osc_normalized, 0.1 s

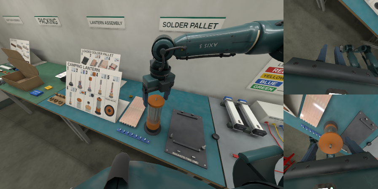R 394 -129 996, -1 0 -100, 24 -97 0, 90. L 332 460 996, 17 -4 -98, -17 -98 1, 25. Base. Camera 113 -15 1278, 75 -14 -64, -18 -98 0

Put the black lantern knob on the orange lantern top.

[-0.005, 0.001, 0.069, 0.013, -0.002, -0.001, -0.64, 0.000, 0.000, 0.000, 0.000, 0.000, 0.000, 0.55, 0.000, 0.000, 0.000]
